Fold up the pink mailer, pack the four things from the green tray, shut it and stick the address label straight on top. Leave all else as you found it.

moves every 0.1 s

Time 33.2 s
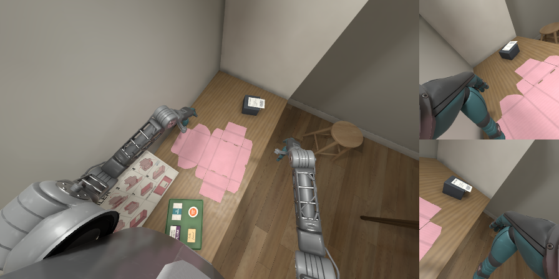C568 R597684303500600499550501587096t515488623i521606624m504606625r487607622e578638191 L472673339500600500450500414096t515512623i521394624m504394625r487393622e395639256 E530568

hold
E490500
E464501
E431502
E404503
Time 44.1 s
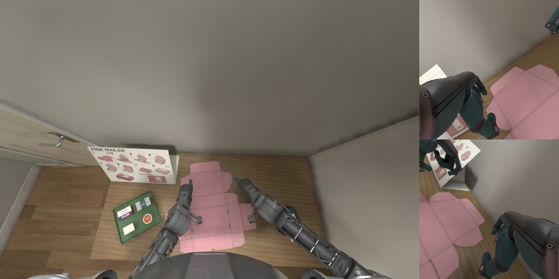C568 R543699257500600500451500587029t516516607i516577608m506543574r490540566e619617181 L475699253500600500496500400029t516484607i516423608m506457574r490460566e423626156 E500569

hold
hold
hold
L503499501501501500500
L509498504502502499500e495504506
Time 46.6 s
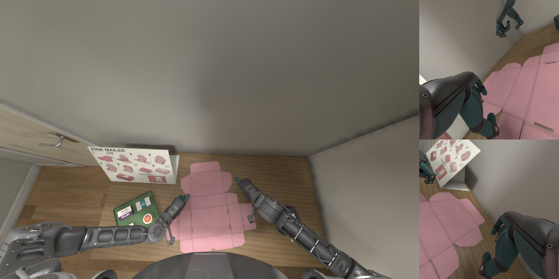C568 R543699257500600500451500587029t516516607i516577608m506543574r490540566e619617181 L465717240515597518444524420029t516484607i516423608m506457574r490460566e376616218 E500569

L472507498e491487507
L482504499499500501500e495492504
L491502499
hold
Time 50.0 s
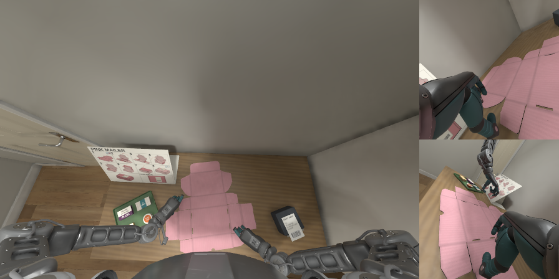C568 R542719202484598513421479557029t516516607i516577608m506543574r490540566e627613212 L456719239512598517443521420029t516484607i516423608m506457574r490460566e373612220 E500569

R503500496499499501500
R501500499
hold
hold
hold
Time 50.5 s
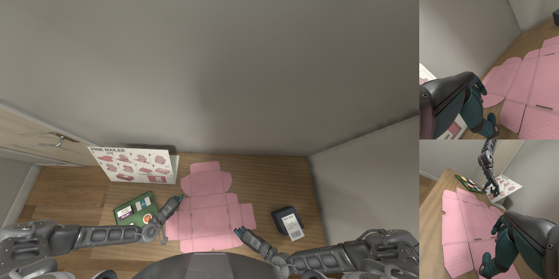C568 R543719201483598512420479557029t516516607i516577608m506543574r490540566e628613213 L456719239512598517443521420029t516484607i516423608m506457574r490460566e373612220 E500569

R500505501t499496505i499507507 L500505500t500504505i499494508
R501511501t500492513i499514518 L500511500t500508513i499486518
R501514501t499488516 L499515500t499512516i499488515
R501514501t500491512i500505508 L500514500t500509511
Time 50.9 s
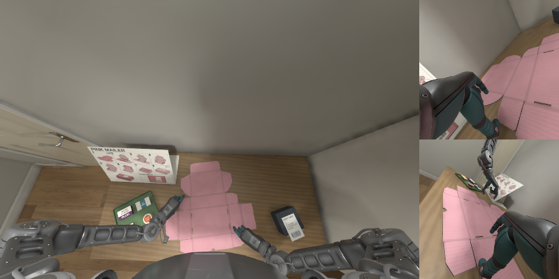C568 R543723201483598512420479557044t516508619i515591624m506543574r490540566e626615213 L456723239512598517443521420044t516492619i515409624m506457574r490460566e374614220 E500569

R501514501t501496505i500500501 L499514500t501504505i500500501
R501514501t501500501 L500514500t502502502
R502514501t501499500 L499515500
R502513501t499498500 L499513500t499501500
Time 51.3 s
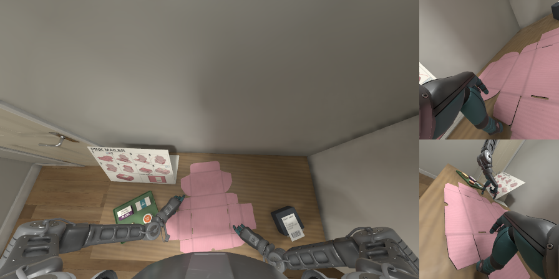C568 R544728202483598512420479557048t516505624i515591625m506543574r490540566e623618213 L456729239512598517443521420049t517497625i515409625m506457574r490460566e377617220 E500569

R501508501 L500509500
hold
Lt499500500
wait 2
R500501500
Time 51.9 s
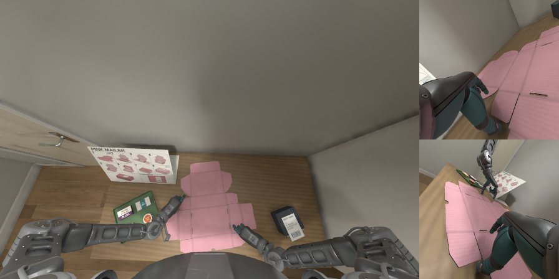C568 R544730202483598512420479557050t515503624i515591625m506543574r490540566e623619213 L456731239512598517443521420049t515497625i515409625m506457574r490460566e378619220 E500569

R500503501 L500502500
R500504501 L500504500
R501504501 L501504500
R498504503 L504504498
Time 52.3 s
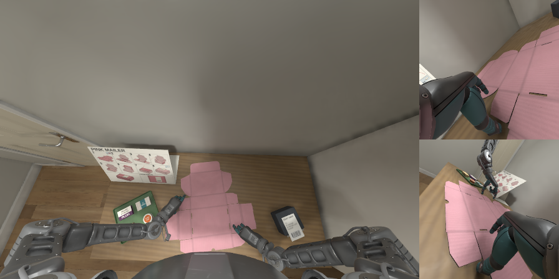C568 R544731202483598511420480557050t515503624i515591625m506543574r490540566e622620213 L456732239512598517443521420049t515497625i515409625m506457574r490460566e379619220 E500569

R493502507501500500500 L509503493
R491501510 L510502494
R493499510t499504500 L508501502t505500500
R497499510t499505501 L504500514t506500500
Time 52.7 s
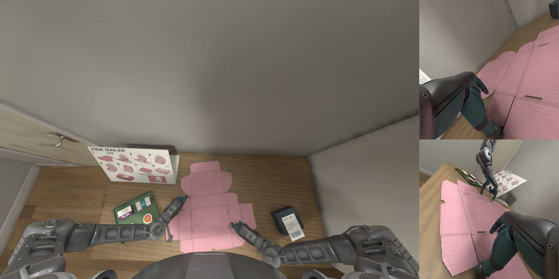C568 R541731205484598512420480557051t515502624i515591625m506543574r490540566e622620214 L458731238512598516443520420051t513499624i515409625m506457574r490460566e380620220 E500569

R498499511t499504500 L504499523t506499500
R498499513 L505498528t504498500
R497500514t500502500 L505497530
R498500512 L504498527
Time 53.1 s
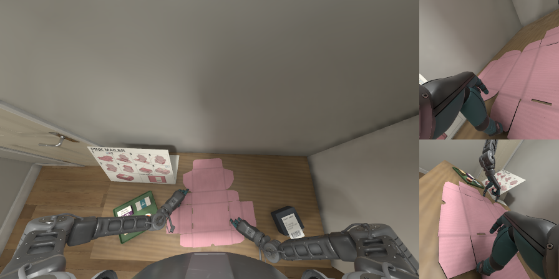C568 R541730210483598512420480557050t515503624i515591625m506543574r490540566e622619215 L460731249512598517443521420050t517498624i515409625m506457574r490460566e380620223 E500569

R498500509 L503498521
R499500505 L502499513500500500500t500498500
R499500503 Lt500498501
Lt499498501
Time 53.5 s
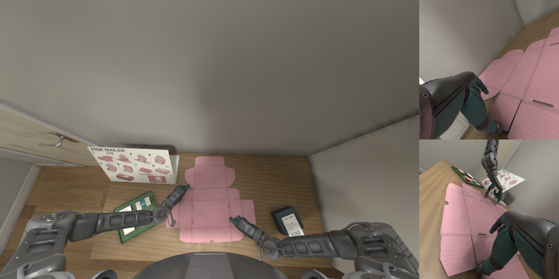C568 R540730212483598512420479557049t515503624i515591625m506543574r490540566e622619216 L461730254512598517443521420048t516497624i515409625m506457574r490460566e381620225 E500569

hold
Lt499500500
R500498499i500496496 L499499501t499499498i500503496
R502490497t500501500i501488483 L497492503t500494493i501512483
R503480497i501488483 L496484504t500489484i501512483
